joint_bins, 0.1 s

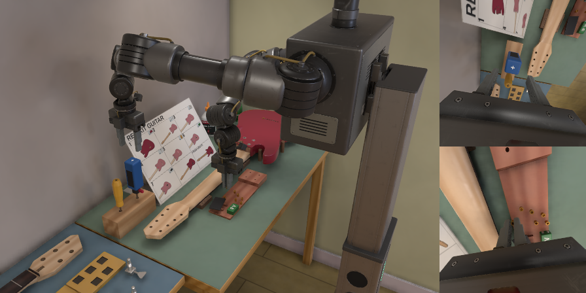R joints 67 3 -114 83 -62 -20 81, 417 -44 49, 1 0 -100, -100 2 -1, 7. L joints 98 15 -119 67 -68 17 52, 635 210 286, 0 0 -100, -100 2 0, 60. Torso joints 939. Base. Camera -228 1084 951, 45 -75 -49, -86 -51 -1

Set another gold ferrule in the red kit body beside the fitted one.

133 135 131 139 124 129 131 0 128 128 128 128 128 128 128 138 128 128 128 128
